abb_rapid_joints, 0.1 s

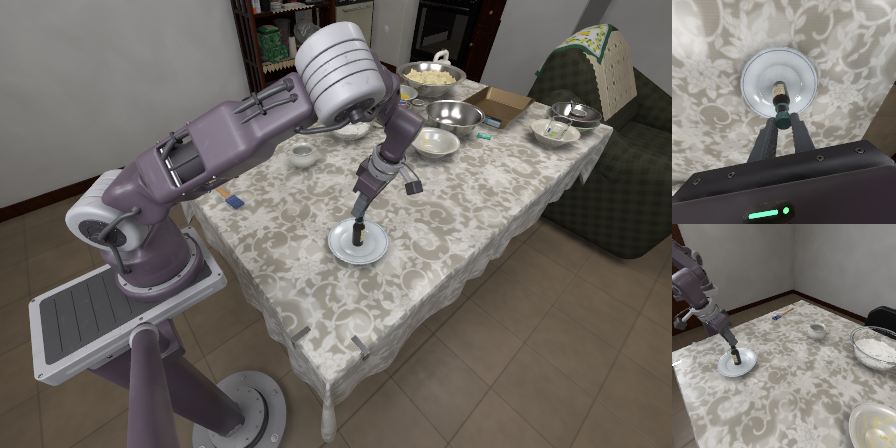R joints 39 59 52 95 -33 51 -84, 534 -38 896, -8 30 -95, -97 -25 0, 23. Camera 161 -398 1387, 43 53 -73, 77 -63 0
MoveAbsJ [39.1,58.6,51.7,95.4,-33.0,50.9,-83.8], vmax, fine, tool0;
g_MoveTo 22.6;

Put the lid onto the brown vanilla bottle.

MoveAbsJ [38.7,59.6,50.7,95.9,-33.9,49.2,-83.6], vmax, fine, tool0;
g_MoveTo 0.0;
